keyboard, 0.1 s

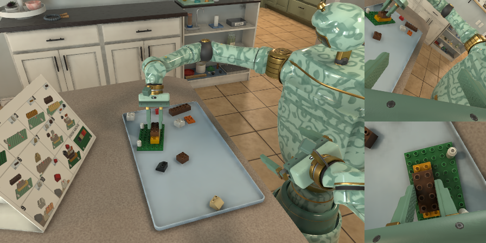R -102 645 909, 0 90 -43, -100 0 -1, 31. L 251 461 565, -32 25 91, 83 -40 40, 110. Base. Camera 707, 0 57 82, 100 0 0

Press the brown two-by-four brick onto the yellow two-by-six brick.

R> x31
